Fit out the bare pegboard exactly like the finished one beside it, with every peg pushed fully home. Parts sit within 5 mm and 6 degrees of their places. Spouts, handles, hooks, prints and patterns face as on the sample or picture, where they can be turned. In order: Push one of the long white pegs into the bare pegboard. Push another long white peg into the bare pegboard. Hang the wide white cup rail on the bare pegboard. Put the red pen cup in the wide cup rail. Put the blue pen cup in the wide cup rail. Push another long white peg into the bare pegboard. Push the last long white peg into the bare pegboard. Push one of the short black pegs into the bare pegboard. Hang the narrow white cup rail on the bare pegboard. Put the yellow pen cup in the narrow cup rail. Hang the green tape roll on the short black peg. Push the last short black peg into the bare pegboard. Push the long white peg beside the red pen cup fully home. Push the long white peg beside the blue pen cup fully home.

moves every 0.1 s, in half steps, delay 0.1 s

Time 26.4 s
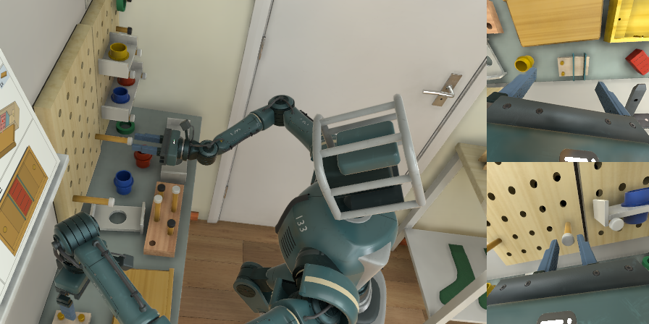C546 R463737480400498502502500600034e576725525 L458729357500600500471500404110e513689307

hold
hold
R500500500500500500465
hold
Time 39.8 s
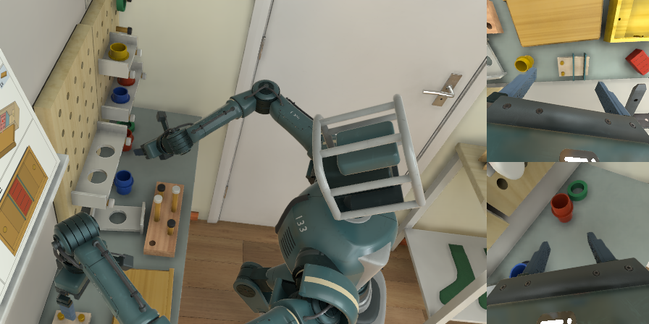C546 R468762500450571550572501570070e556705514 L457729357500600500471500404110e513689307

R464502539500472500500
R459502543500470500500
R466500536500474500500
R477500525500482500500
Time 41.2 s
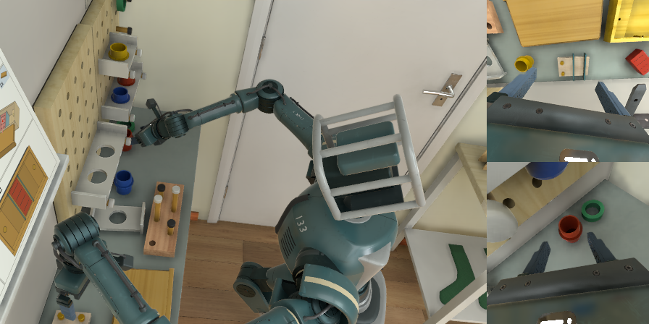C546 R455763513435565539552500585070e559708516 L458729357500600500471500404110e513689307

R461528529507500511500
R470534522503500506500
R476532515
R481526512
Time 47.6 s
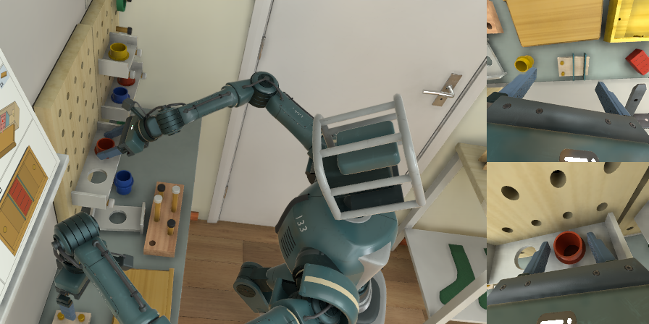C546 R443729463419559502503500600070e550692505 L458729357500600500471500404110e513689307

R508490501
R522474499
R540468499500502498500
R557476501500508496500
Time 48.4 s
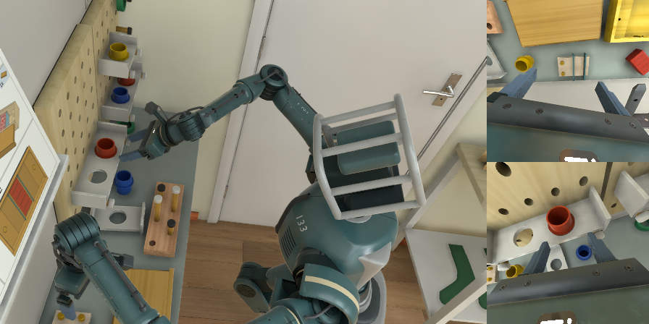C546 R461731464423563512517502598070e556689510 L458729357500600500471500404110e513688307

R504624532497540488500
R483618524497540488500
R477594513499534490500
R483566506499526494500
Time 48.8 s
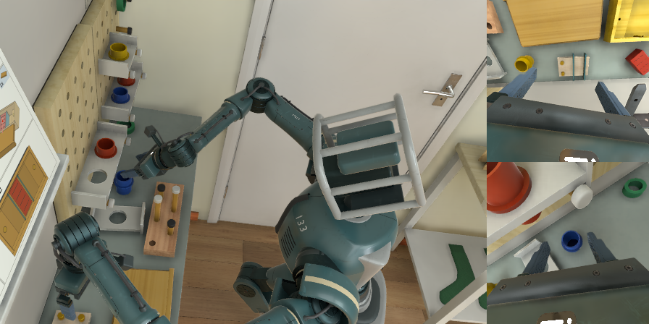C546 R460758470436569532546501589070e547702504 L457729356500600500471500404110e513688307

R488534501500516496500e481512474
hold
hold
hold
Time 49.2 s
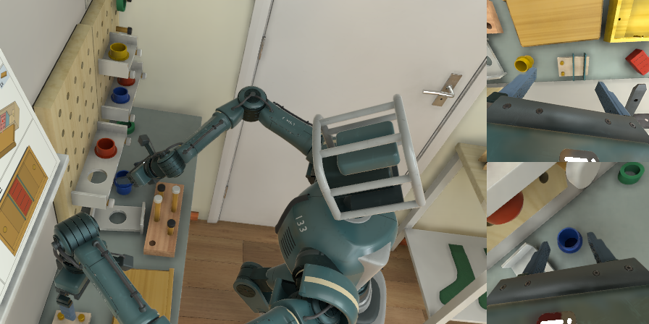C546 R459763470439571537552501585070e545703500 L457729356500600500471500404110e513689307

R494510503
R487522506
R483532508
R481534510
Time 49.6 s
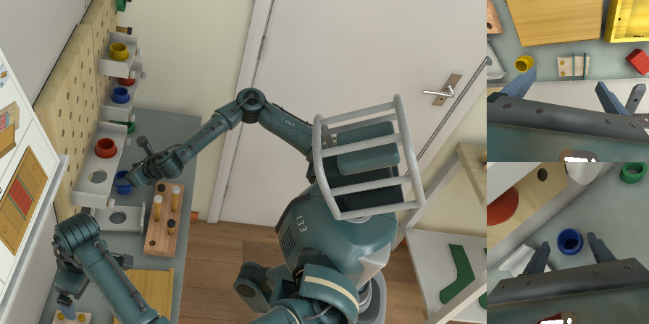C546 R457765471439571537552501585070e544705500 L457729357500600500471500404110e513689307

R481532510
R485526508
R493512505500498502500
hold
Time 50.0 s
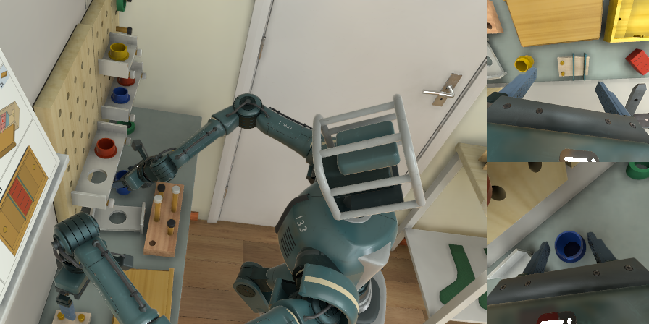C546 R453771473439570536552501586070e543709498 L457729357500600500471500404110e513689307

hold
hold
R500500500500500500460
R500500500500500500460
R500500500500500500460
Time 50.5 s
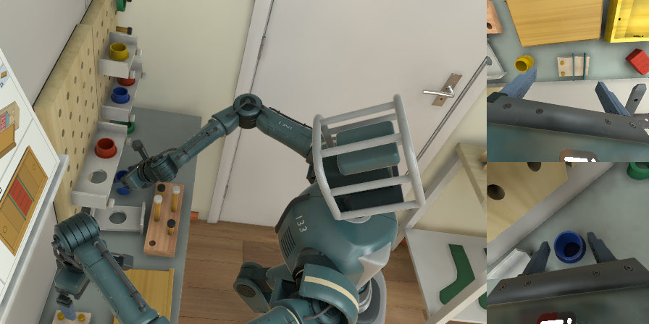C546 R454771473438570536551501586067e543709498 L457729357500600500471500404110e513689307

R500500500500500500460
R500500500500500500460
R500500500500500500490
R500496500500500500490
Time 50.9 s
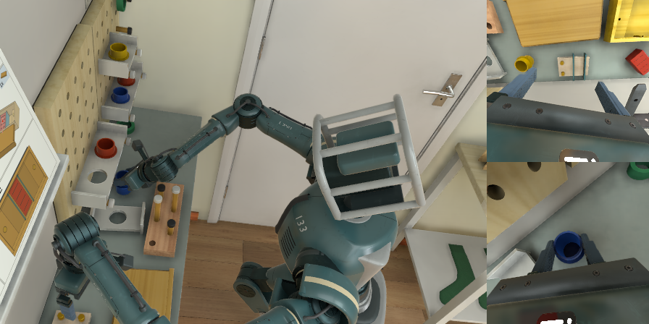C546 R454771473438570536551501586047e543709498 L457729357500600500471500404110e513689307

R500480500500500500490
R503458496500498500500
R514436484500490500500
R526420469500482500500
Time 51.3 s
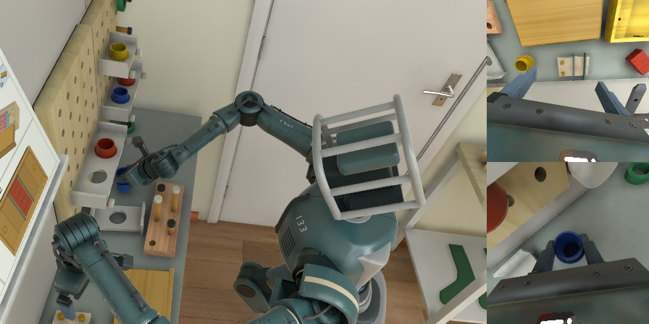C546 R455764472438570534549501587047e544705500 L457729357500600500471500404110e513689307

R535406455500476500500e525440523
R536396445500472500500
R533390440500472500500
R529388440500474500500
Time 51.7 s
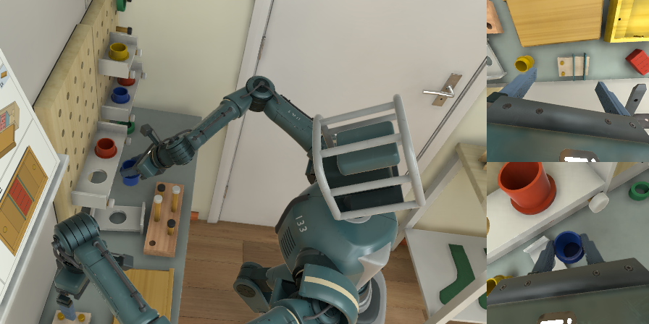C546 R462743461432570522532501595047e549693504 L458729357500600500471500404110e513689307

R523386439500474500500
R510386436500474500500
R482400436500474500500
R450418440500476500500
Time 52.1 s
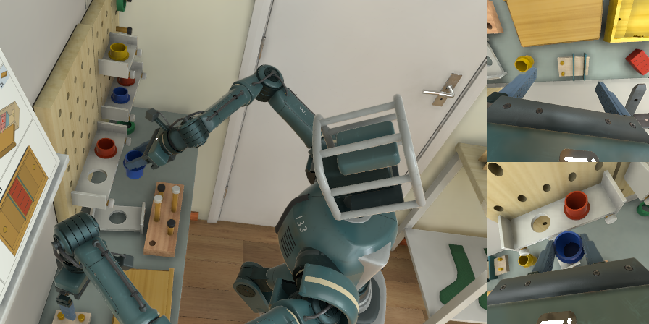C546 R464720448429570509514501599047e551683501 L458729357500600500471500404110e513689307

R420452451500480500500e463490440
R405482463500484500500e456506433
R417500478e463516442
R442506489498496502500e475516461
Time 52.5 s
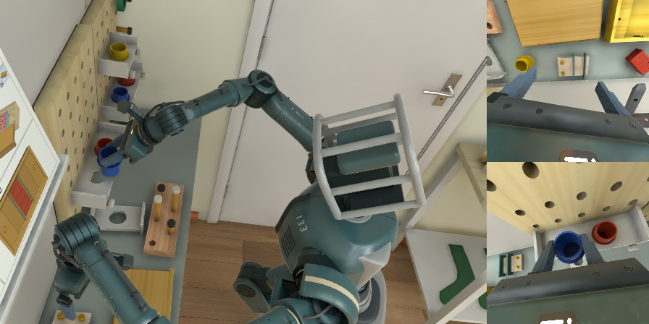C546 R448714440429571501503501600047e544682491 L458729357500600500471500404110e513688307

R471504495
hold
hold
hold
hold
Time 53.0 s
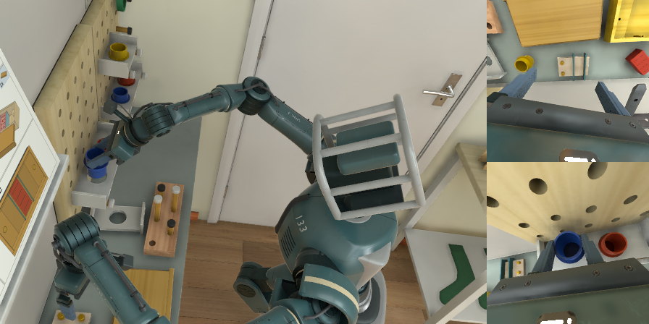C546 R443715439429570500502501600047e541685486 L457729357500600500471500404110e513689307

R500510502502500502500
R500520502502500504500
R500526502
R500524500
R500524500
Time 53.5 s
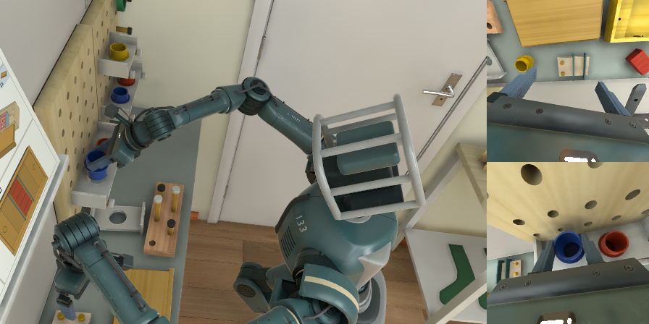C546 R443718439427569501502500600047e541687487 L457729357500600500471500404110e513689307

R500520500
R500512500
hold
hold
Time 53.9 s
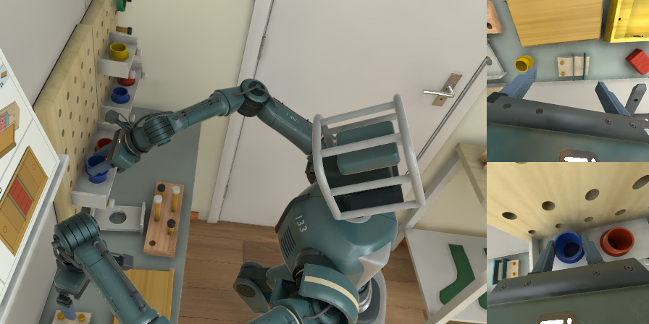C546 R443722439427569501502500600047e541688487 L457729357500600500471500404110e513689307

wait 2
R500512500
R500526500
R500536500
R500532500
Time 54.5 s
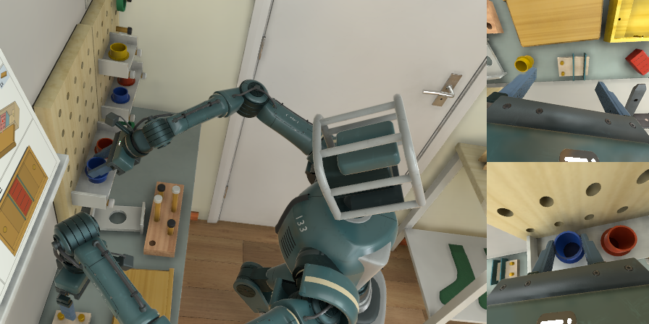C546 R443726439427569501502500600047e540690488 L457729357500600500471500404110e513689307

R500518500
hold
hold
R500500500500500500514
